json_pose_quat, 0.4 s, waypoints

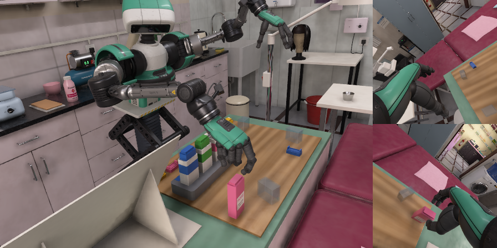R 708 -386 156, 0 1 -100, 100 2 0, 45, tips 15 17 124, 24 77 125, 7 77 125, -10 40 66, -21 39 60. L 585 168 364, 1 -1 -100, -100 0 -1, 96, tips 15 12 123, 21 -106 124, 4 -106 125, -13 -107 122, -28 -104 102. Base. Camera 997 -918 546, -58 71 -40, 79 60 -9
{"right": {"position": [0.708, -0.386, 0.156], "rotation": [0.002, -0.700, -0.714, -0.004], "gripper": 0.045, "thumb": [0.015, 0.017, 0.124], "index": [0.024, 0.077, 0.125], "middle": [0.007, 0.077, 0.125], "ring": [-0.010, 0.040, 0.066], "little": [-0.021, 0.039, 0.060]}, "left": {"position": [0.585, 0.168, 0.364], "rotation": [0.000, 0.707, -0.707, 0.004], "gripper": 0.096, "thumb": [0.015, 0.012, 0.123], "index": [0.021, -0.106, 0.124], "middle": [0.004, -0.106, 0.125], "ring": [-0.013, -0.107, 0.122], "little": [-0.028, -0.104, 0.102]}, "base": [0.000, 0.000, 0.000]}

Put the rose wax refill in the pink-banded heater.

{"right": {"position": [0.714, -0.390, 0.148], "rotation": [-0.004, -0.700, -0.714, -0.005], "gripper": 0.044, "index": [0.024, 0.076, 0.125], "middle": [0.007, 0.076, 0.125]}, "left": {"position": [0.584, 0.168, 0.365]}}
